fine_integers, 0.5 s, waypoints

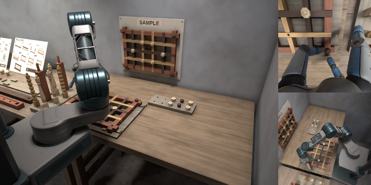R 482 268 874, 1 0 -100, 62 78 0, 29, tips 0 -24 157, 111 0 149, 0 24 157, -110 0 148. Base. Camera -240 -611 1410, 71 51 -48, 56 -82 -3
48218,26794,87419,10328,29615,47,2889,0,-2384,15699,11096,0,14860,0,2405,15713,-11050,0,14835,0,0,0

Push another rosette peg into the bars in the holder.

52651,9115,88277,10325,29628,23,3131,0,-2440,15732,12399,0,13853,0,2495,15757,-12368,0,13818,3,2,-4
